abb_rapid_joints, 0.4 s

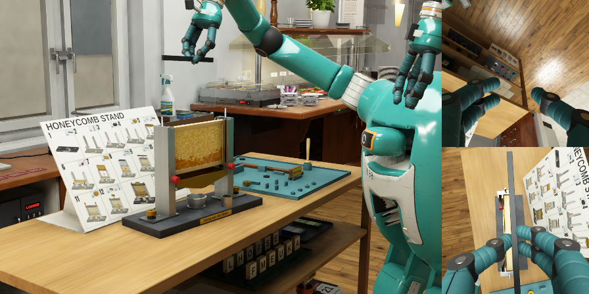R joints 122 67 -65 69 -81 100 -79, 567 -265 424, 40 13 -91, 36 -93 3, 1, tips 0 -10 145, 12 8 146, -12 8 146. L joints 113 97 -55 109 -63 106 110, 377 324 365, 26 -10 -96, 44 90 3, 38, tips 0 28 146, 12 -27 146, -12 -27 147. Torso joints 469. Base. Camera 1136 1139 480, -41 -89 -19, -91 42 0
T_ROB_R: MoveAbsJ [122.3,67.4,-65.3,68.7,-80.6,100.4,-78.7], vmax, fine, tool0;
T_ROB_R: g_MoveTo 0.8;
T_ROB_R: Set_thumb [0.0,-10.1,145.1];
T_ROB_R: Set_index [11.5,7.8,145.8];
T_ROB_R: Set_middle [-11.5,7.8,145.8];
T_ROB_L: MoveAbsJ [112.8,97.3,-55.5,108.8,-62.6,105.7,110.0], vmax, fine, tool0;
T_ROB_L: g_MoveTo 37.9;
T_ROB_L: Set_thumb [0.0,28.3,145.7];
T_ROB_L: Set_index [11.5,-26.8,146.5];
T_ROB_L: Set_middle [-11.5,-26.6,146.7];
Set_torso [468.7];
Set_base [0.0,0.0,0.0];

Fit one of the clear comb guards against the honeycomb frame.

T_ROB_R: MoveAbsJ [121.5,66.6,-65.9,67.6,-79.6,102.3,-78.9], vmax, fine, tool0;
T_ROB_R: g_MoveTo 0.0;
T_ROB_R: Set_thumb [0.0,12.4,132.7];
T_ROB_R: Set_index [11.5,-12.7,135.0];
T_ROB_R: Set_middle [-11.5,-12.3,135.5];
T_ROB_L: MoveAbsJ [112.7,97.4,-55.5,108.8,-62.6,105.6,109.9], vmax, fine, tool0;
T_ROB_L: g_MoveTo 38.0;
T_ROB_L: Set_thumb [0.0,28.4,145.7];
T_ROB_L: Set_index [11.5,-26.9,146.4];
T_ROB_L: Set_middle [-11.5,-26.6,146.9];
